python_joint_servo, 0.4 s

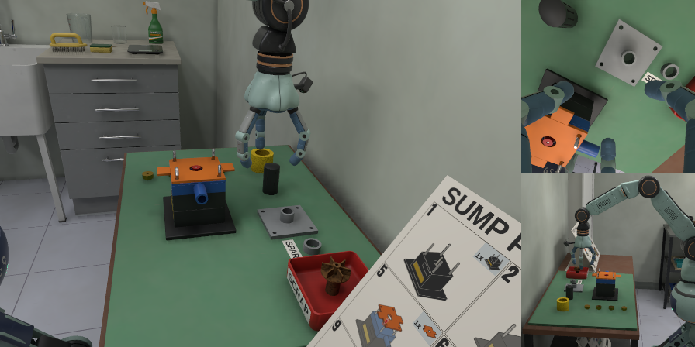R joints 1 26 87 1 59 89, 524 -3 161, -1 1 -100, 0 -100 -1, 83, tips 0 -48 147, 44 25 147, -43 25 147. Torso joints 235. Base. Camera 331 -611 435, 26 86 -45, 96 -26 6
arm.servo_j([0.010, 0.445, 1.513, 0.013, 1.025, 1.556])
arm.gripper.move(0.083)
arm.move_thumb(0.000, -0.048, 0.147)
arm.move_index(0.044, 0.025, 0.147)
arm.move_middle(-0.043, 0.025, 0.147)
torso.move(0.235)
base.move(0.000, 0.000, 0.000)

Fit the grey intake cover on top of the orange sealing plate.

arm.servo_j([0.027, 0.570, 1.432, 0.015, 0.976, 1.538])
arm.gripper.move(0.061)
arm.move_thumb(0.000, -0.036, 0.147)
arm.move_index(0.034, 0.019, 0.147)
arm.move_middle(-0.031, 0.018, 0.147)
